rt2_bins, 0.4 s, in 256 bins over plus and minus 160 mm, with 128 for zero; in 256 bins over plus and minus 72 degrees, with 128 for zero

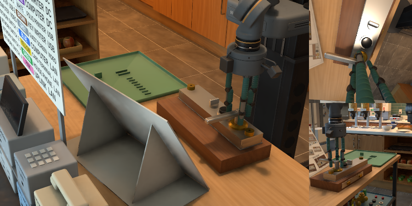R 484 425 935, 1 0 -100, -54 -84 -1, 46. Camera 1228 1229 1567, -44 -75 -49, -86 50 1

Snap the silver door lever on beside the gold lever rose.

0 128 128 132 128 128 128 157
